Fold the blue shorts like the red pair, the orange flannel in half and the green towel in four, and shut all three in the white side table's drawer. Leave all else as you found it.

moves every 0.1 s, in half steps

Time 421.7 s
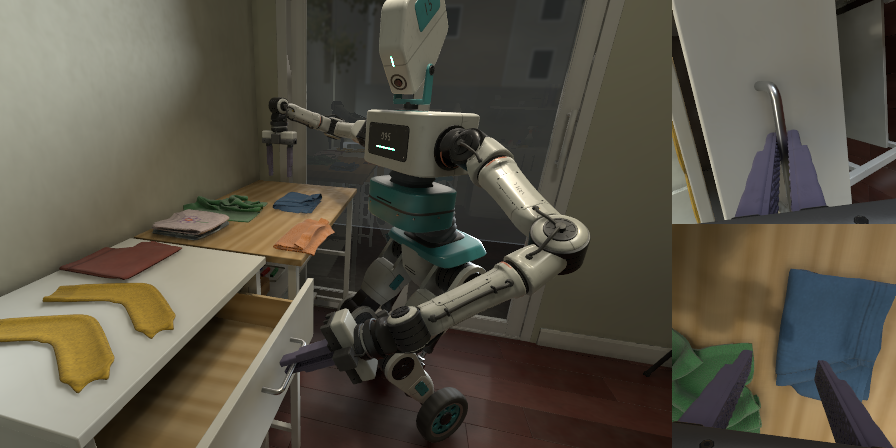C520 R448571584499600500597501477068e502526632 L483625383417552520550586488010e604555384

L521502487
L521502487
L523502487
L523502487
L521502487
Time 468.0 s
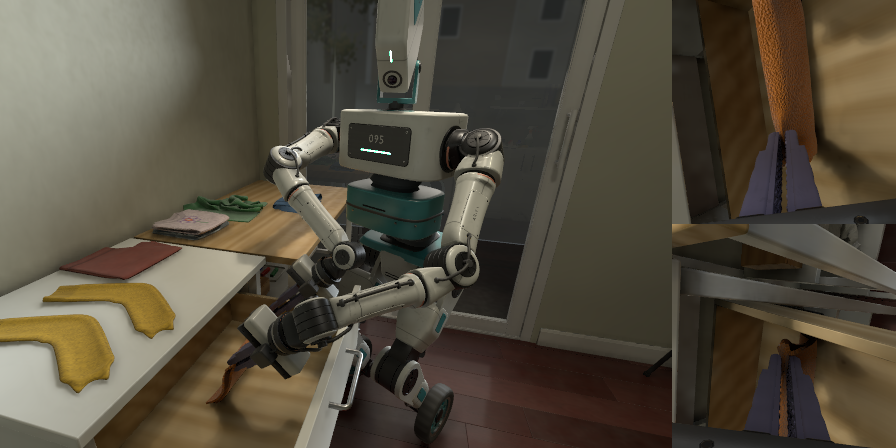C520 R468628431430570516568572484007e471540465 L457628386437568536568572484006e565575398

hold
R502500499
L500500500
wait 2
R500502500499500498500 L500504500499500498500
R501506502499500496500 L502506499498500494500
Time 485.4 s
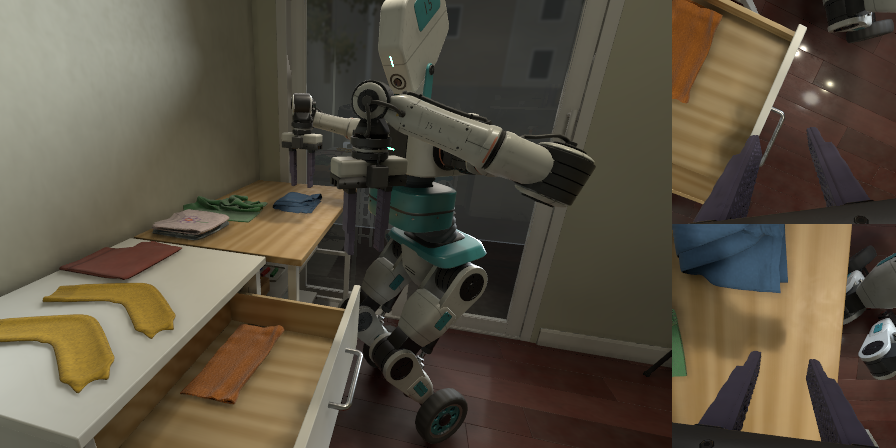C520 R476568530499600500594500466050e473514604 L521566395500600500594500534050e589523376

hold
hold
hold
R497500508
R490500519
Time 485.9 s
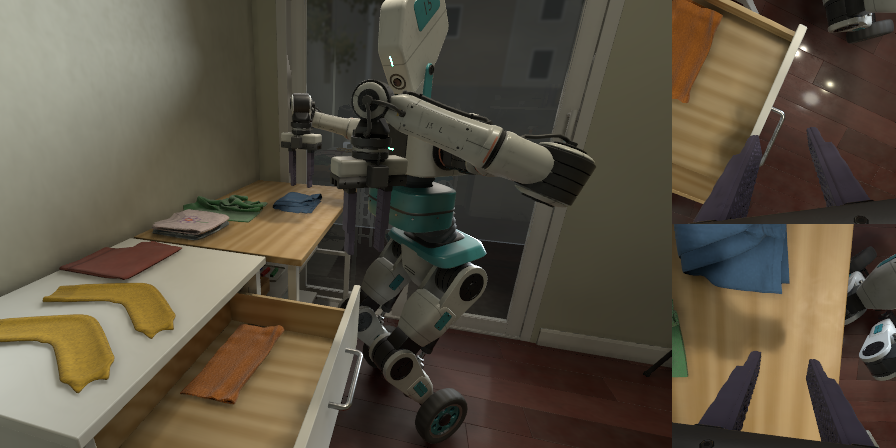C520 R475568532500600500594500466050e473514605 L521566395500600500594500534050e589523376

R482500537499498498500
R476500553499496498500
R469502564499496498500
R466504571499496498500
R466506571500494496500
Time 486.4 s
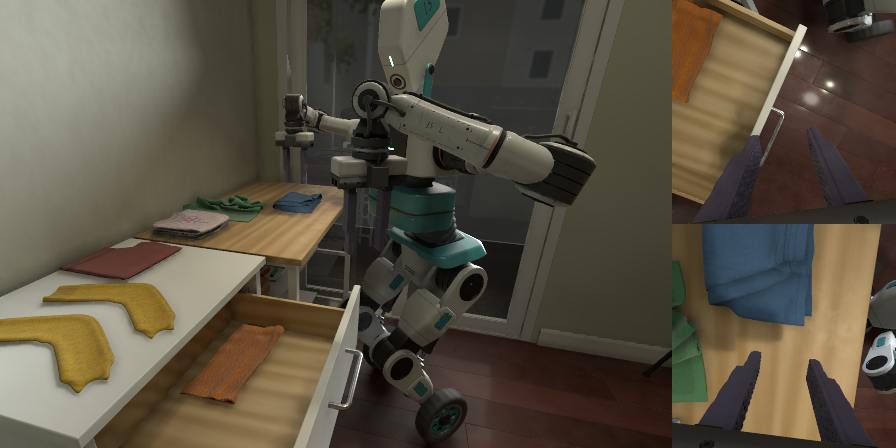C520 R468569548502600499595498469050e483519618 L521566395500600500594500534050e589523376

R468506571500494496500
R471506567499496498500
R472508565499496498500
R473510562501494497500
R473510562501494497500
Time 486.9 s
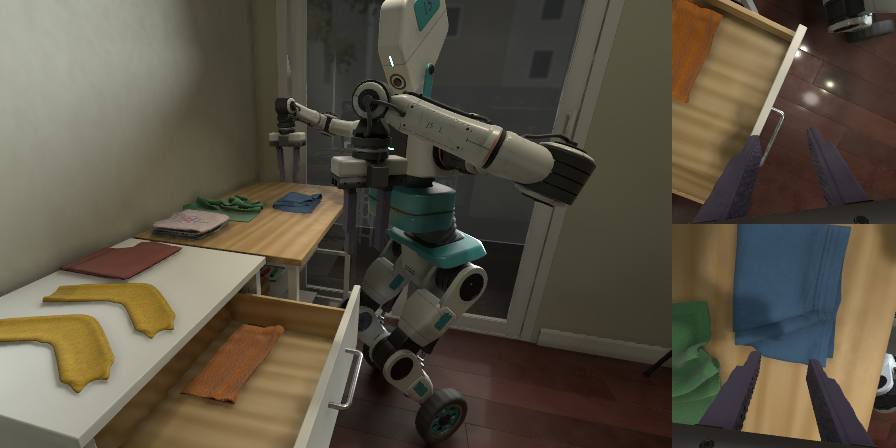C520 R460571566505600498596494474050e495523628 L521566395500600500594500534050e589523376

R475510562501496497500
R478514558499496498500
R478522554499496496500
R482530552500498494500
R486538546499500492500
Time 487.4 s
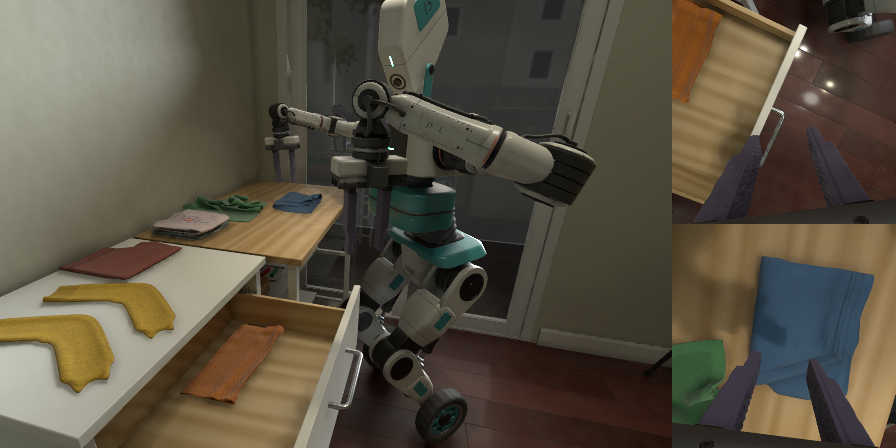C520 R455577581510599497597489477050e502524632 L521566395500600500594500534050e589523376

R489542537500500494500
R491532525500500496500
R495520515
R498510507
hold
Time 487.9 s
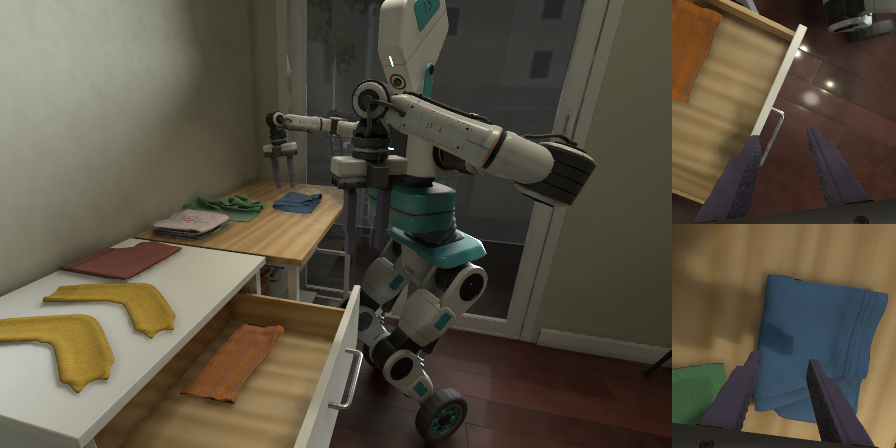C520 R453584587513599497596486477050e504525633 L521566395500600500594500534050e589523376

R500500500500500500500
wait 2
R500502500
R499508503500500500503
R498516505
R498522505500500500504
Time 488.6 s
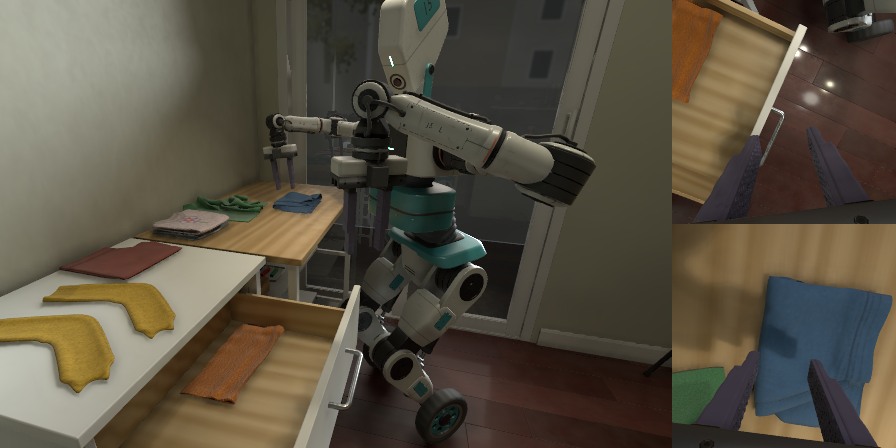C520 R453586587514599497596486477054e504525633 L521566395500600500594500534050e589523376

R498526505
R498530505
R497532503
R499532503
R500530500
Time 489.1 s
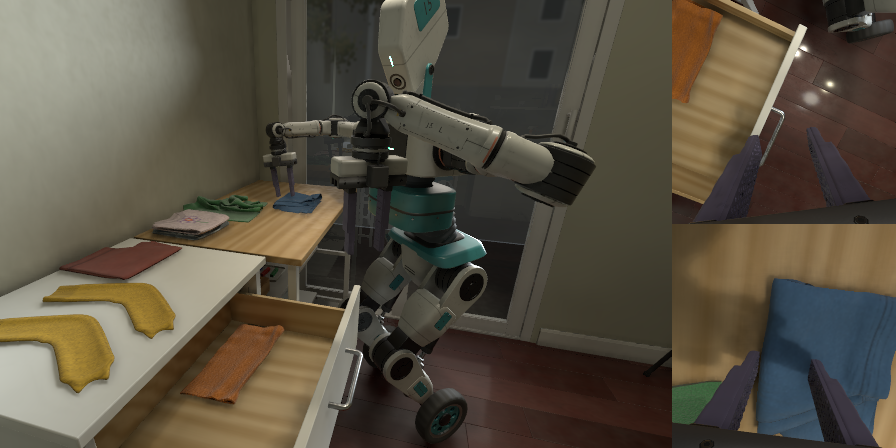C520 R453594588514599497596486477054e505525633 L521566395500600500594500534050e589523376

R500526500
R500518500
R500510500
R500504500
hold
hold
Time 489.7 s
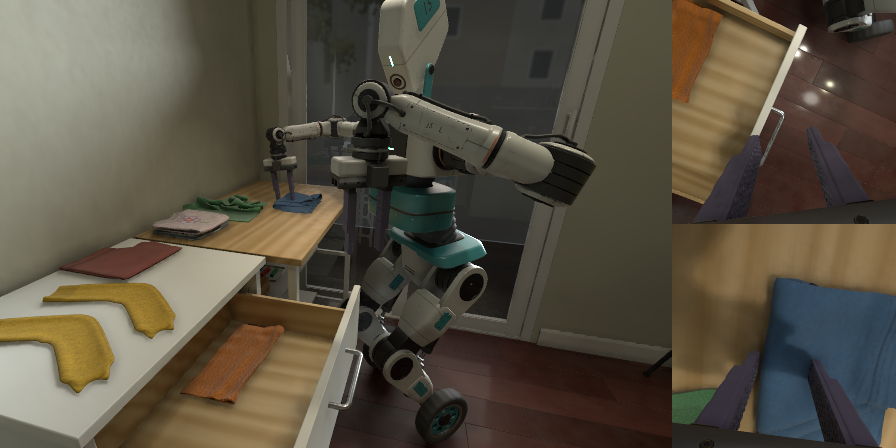C520 R453598588514599497596486477054e505525633 L521566395500600500594500534050e589523376

hold
R500502500
R502504499
R502506499
R500506500
R500504500
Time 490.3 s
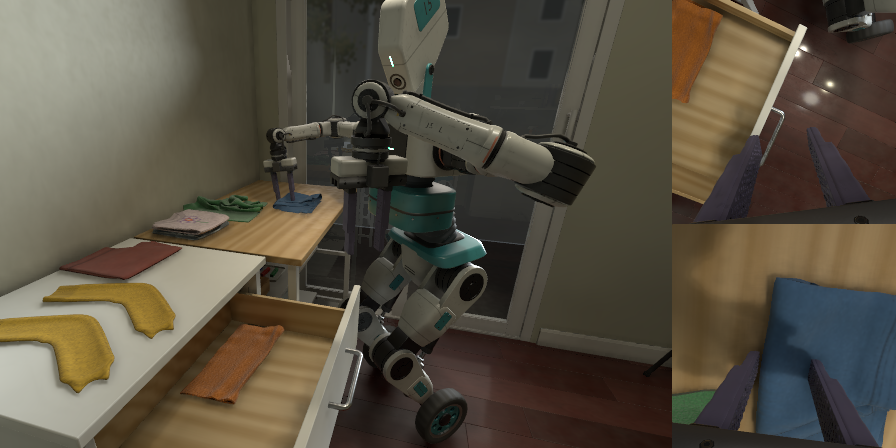C520 R453599588513599497596486477054e505525633 L521566395500600500594500534050e589523376

hold
R502504499
R500504500500500500494
R500502500
hold
